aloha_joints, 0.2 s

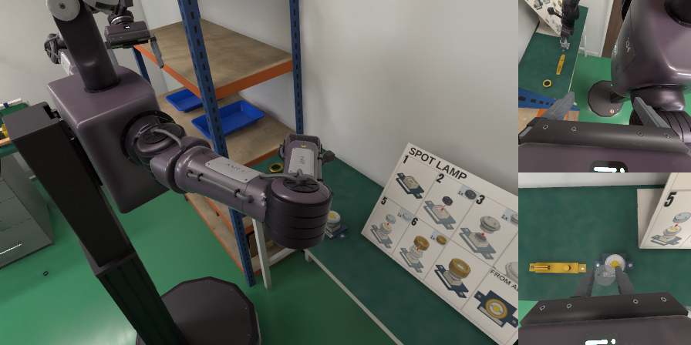R joints 97 79 -117 127 -53 -28 -51, 437 -296 906, 43 1 -90, 0 -100 0, 38. L joints 4 97 65 138 -84 82 -97, 198 178 1283, -13 -59 -80, -99 5 12, 110. Torso joints 748. Base. Camera -88 -788 1621, 43 65 -63, 78 -62 -11
[0.075, 1.689, 1.134, 2.400, -1.470, 1.436, -1.699, 1.00, 1.698, 1.386, -2.039, 2.218, -0.929, -0.485, -0.890, 0.35, 0.748, 0.000, 0.000, 0.000]

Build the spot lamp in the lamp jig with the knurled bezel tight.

[0.072, 1.691, 1.132, 2.398, -1.471, 1.433, -1.703, 1.00, 1.689, 1.481, -2.041, 2.248, -0.935, -0.498, -0.919, 0.32, 0.748, 0.000, 0.000, 0.000]
